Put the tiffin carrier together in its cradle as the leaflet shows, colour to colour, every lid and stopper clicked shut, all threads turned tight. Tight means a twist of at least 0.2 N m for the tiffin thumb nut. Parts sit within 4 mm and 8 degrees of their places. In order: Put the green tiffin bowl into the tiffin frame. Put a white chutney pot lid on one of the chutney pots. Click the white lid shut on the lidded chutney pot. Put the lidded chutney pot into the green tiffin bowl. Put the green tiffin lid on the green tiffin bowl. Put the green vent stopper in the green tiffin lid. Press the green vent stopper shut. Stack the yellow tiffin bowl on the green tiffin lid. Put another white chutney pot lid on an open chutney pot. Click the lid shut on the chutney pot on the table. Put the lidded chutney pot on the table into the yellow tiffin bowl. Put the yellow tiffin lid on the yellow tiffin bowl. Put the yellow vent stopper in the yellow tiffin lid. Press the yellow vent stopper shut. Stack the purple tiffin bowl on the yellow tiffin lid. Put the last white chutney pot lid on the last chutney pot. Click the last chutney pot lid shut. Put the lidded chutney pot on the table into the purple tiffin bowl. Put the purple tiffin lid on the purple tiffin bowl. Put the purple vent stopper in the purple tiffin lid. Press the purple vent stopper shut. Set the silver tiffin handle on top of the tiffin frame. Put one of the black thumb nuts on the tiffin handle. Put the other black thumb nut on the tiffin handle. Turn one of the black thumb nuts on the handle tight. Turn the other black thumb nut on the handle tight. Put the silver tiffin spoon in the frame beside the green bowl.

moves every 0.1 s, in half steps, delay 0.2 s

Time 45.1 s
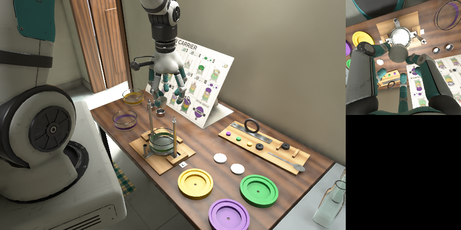C535 R492604425500600500551500586069t500442647i520495647m523531647r481526647l449483647e457472359

R498586499
R500592497
R500592497
R500584497
R500572497
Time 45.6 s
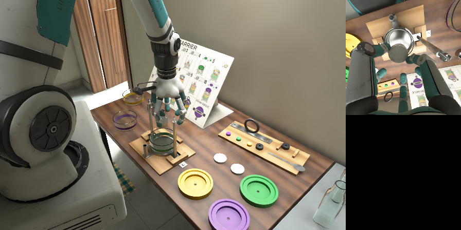C535 R492630425500600500551501586069t500442647i520495647m523531647r481526647l449483647e465482373

R500554497
R500540497
R498528496
R497520497
R498510499
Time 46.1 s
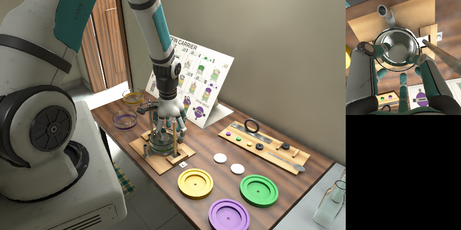C535 R492642425500600500551500586069t500442647i520495647m523531647r481526647l449483647e469490381

hold
hold
Rt500497500
hold
Rt500497500
Rt500497500
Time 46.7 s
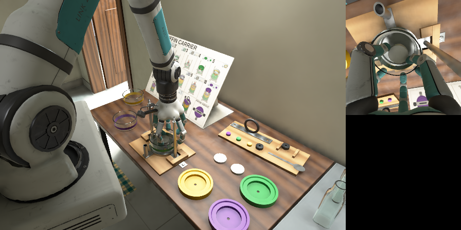C535 R492644425500600500551500586071t500440647i520494647m523531647r481526647l449483647e470491382

Rt500497500
Rt500497500
Rt500497500
hold
hold
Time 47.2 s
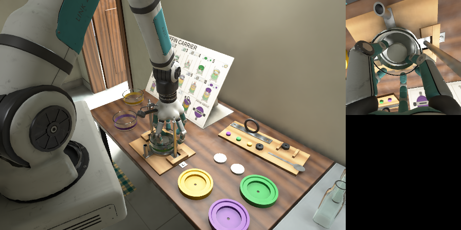C535 R492644425500600500551500586075t500434647i519493647m523531647r481526647l449483647e470491382

R500484497t500499500
R500466497
R500444497
R500426497
R498412499
R498406499
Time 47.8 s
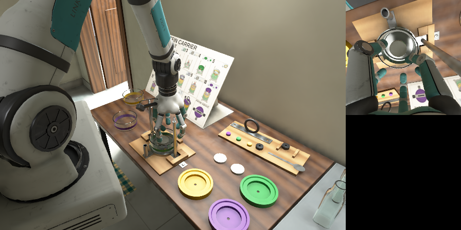C535 R492633425500600500551500586075t500434647i519493647m523531647r481526647l449483647e467485376

R500404497
R500404497
R500408497
R498416499
R498434499
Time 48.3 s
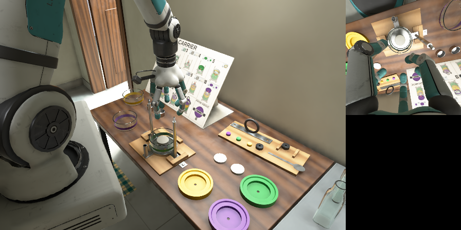C535 R492605425500600500551500586075t500434647i519493647m523531647r481526647l449483647e458473361

R498454499
R501476498
hold
hold
hold
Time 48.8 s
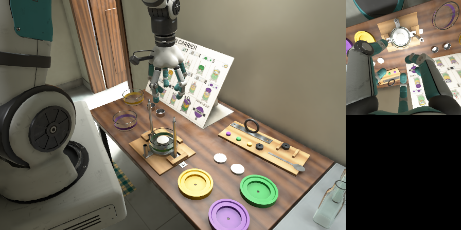C535 R492597425500600500551500586075t500434647i519493647m523531647r481526647l449483647e456470355

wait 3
R511502486t500512500i532491500m509512500r487518500
R528504472t500509500i535490500m511515500r485520500l496499500
R548508454t500504500i534490499m512516500r485521500l493498500
R561512441500498500500t500494499i522493498m509513499r489515499l490497500
R569514435t500490499i515495499m508511499r492512499l489496500
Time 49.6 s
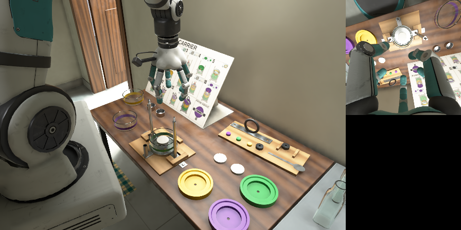C535 R497598422500600500551500586090t500442647i545486648m530541647r470540647l448483647e457470353

R571514432t500492500i510497500m506508500
R573516430i506498500r497505500
R574516429
R575516430500498497500m500501500r499501500
R574516431
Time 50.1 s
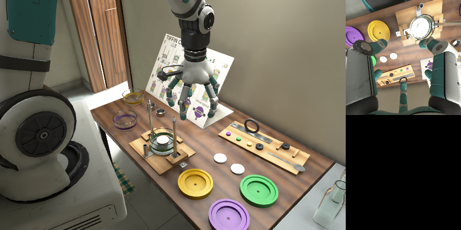C535 R518603402499600500551500586120t500432647i564479647m540555647r460555647l436479647e465471350

R573514430498498499500
R573514430
R574516431
R574518431
R573524433
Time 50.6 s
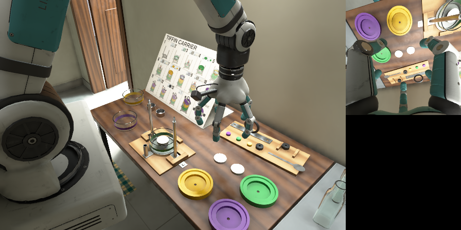C535 R536607385499600500549500587120t500432647i565479647m540555647r460555647l436479647e476474346

R566536435500498500500
R556556445
R545572457500498497500
R528584472
R513584485
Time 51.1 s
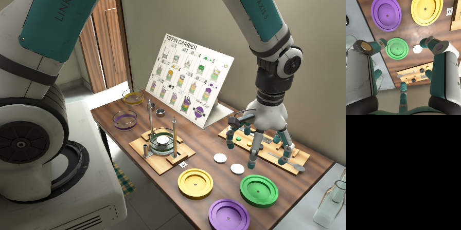C535 R556621368499600500548500588120t500432647i565479647m540555647r460555646l436479647e491483344

R502568494
R500546497
R498522499
hold
hold
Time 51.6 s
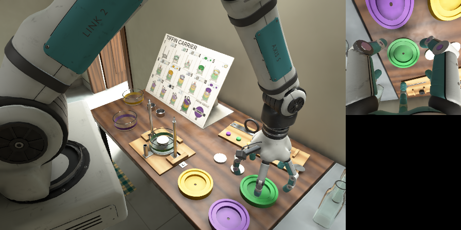C535 R558637366500600500548500588120t500432647i565479647m540555647r460555646l436479647e501492346

R498498499
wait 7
R498514499
R498532499
R500548500499500502500
R501556498
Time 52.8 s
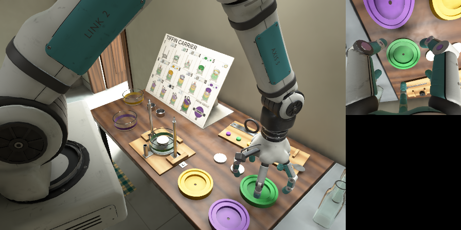C535 R557639366500600500548500588120t500432647i565479647m540555647r460555646l436479647e503494347

R500552497
R498538499
R498518499
hold
hold
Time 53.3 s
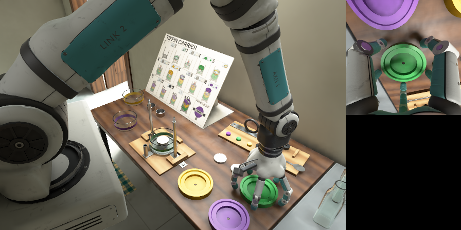C535 R558652366499600499548501588120t500432647i565479647m540555647r460555646l436479647e508502349

hold
R498498499t500504500i496501500m498497500r502497500l503501500
Rt500508500i493502500m496495500r504494500l506502500
Rt500511500i490503500m495492500r506492500l509503500
Rt500509500i490503500m494491500r506491500l510504500
Rt500506500i495502500m497496500r503496500l505502500
Rt500498500i495502500m497496500r503495500l504502500
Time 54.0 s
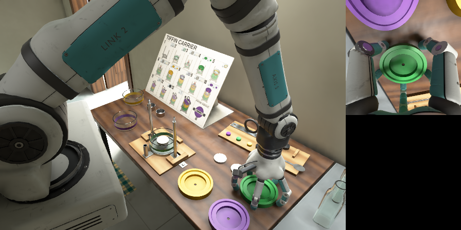C535 R558652366499600499548501588106t500440647i558481646m536550647r464550646l442481647e508502349

Rt500505500i485505499m491488499r509487499l514504499
Rt500512498i476507496m486480496r515480496l523507496
Rt500515498i475508496m485479496r516479496l525508496
Rm486481496r515481496l524509496
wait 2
R498480499
R498458499
R500430497501498498500
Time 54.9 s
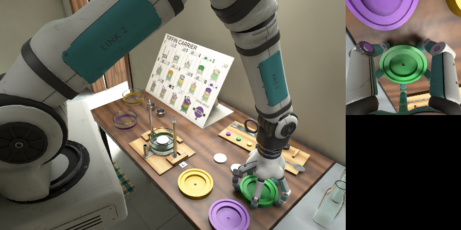C535 R557652366499600499548501588103t500440647i556481647m535548647r465548646l444481647e508501349

R497412497
R496400502500496500500
R489398507
R475402518500494500500
R456412529500494500500
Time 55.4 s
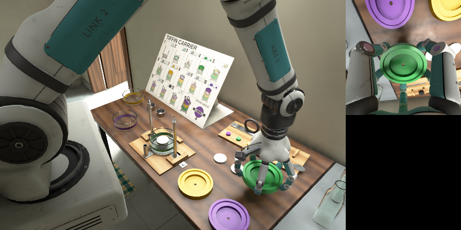C535 R557627367500600500546500589102t500440647i556481647m535548647r465548646l444481647e495486345

R441430540499494502500
R428448550500494503500
R420464556502494501500
R418474557500494500500
R416478558500494500500
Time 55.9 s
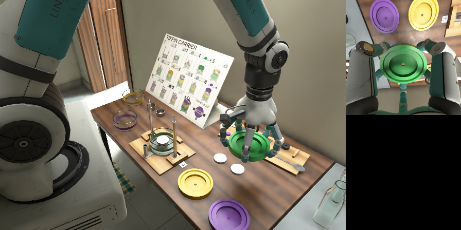C535 R540610379500600500541500591102t500440647i556481647m535548647r465548646l444481647e477475345

R418480559502492501500
R416480558502492501500
R416480558502494501500
R416478558502494501500
R418478557500494503500i475507496l524508496
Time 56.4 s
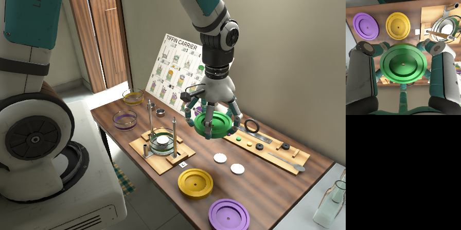C535 R520605394501600499535500594102t500440647i556481647m535548647r465548646l444481647e464470348

R416478558500494503500
R418480559502494501500
R419484555
R424488552502496501500
R444500540
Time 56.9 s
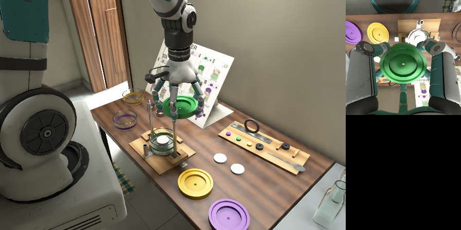C535 R495600412500600499530501595102t500440647i556481647m535547647r465547646l444481647e455468349

R464510525
R483508512
hold
hold
hold
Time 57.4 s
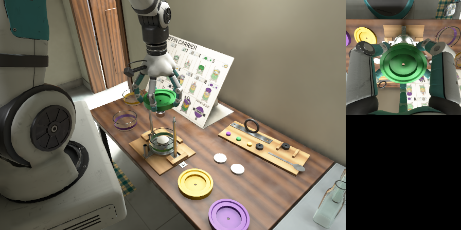C535 R486601419500600499529501596102t500440647i556481647m535547647r465547646l444481647e453469352

hold
hold
hold
R500514497
R501534496
R501556496
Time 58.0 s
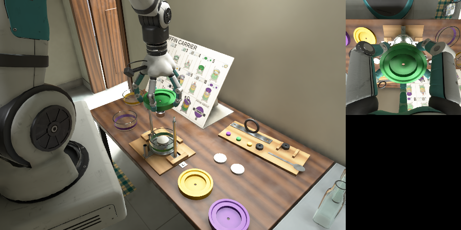C535 R486602419500600500529500596102t500440647i556481647m535547647r465547646l444481647e454469353

R500572497
R500584497m487481497r514481497l524507496
R500588497
R500584497
R500578497
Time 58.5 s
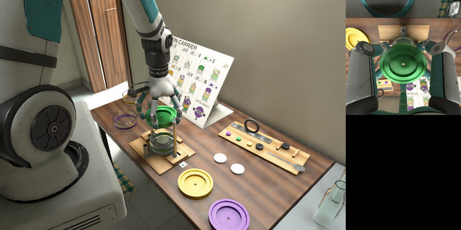C535 R486623419499600499529501596102t500440647i556481647m535547647r465547646l444480647e460477366

R500560497
R500542497
R498528499
R498522499
R498510499
